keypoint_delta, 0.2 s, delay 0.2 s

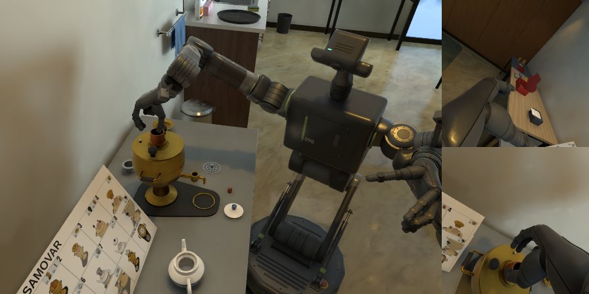R -183 563 840, 0 100 0, -97 0 24, 38, tips 15 20 124, 24 74 125, 7 74 125, -9 40 66, -21 39 60. L 367 455 468, -94 24 -24, -25 1 97, 96, tips 15 12 123, 21 -106 124, 4 -106 125, -13 -107 122, -28 -104 102. Base. Camera 921, 4 60 80, 100 -6 0

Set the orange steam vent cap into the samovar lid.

R501499499496501502505500500t500499500i500501500m500501499r500500500l500500500 L501501499500499500500499500 B524534429
